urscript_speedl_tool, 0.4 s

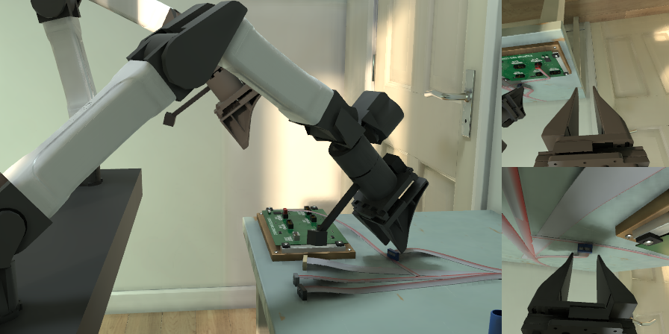R 226 320 913, 61 73 31, -44 -1 90, 37. L -17 205 1192, 61 79 3, -7 1 100, 23. Camera 348, 0 21 98, 100 0 0

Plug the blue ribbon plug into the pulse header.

speedl(in_tool([0.013, -0.001, 0.009, 0.00, 0.01, 0.01]), a=5) # right
rq_move(128) # right
speedl(in_tool([0.000, 0.000, 0.000, 0.00, 0.00, 0.00]), a=5) # left
rq_move(178) # left
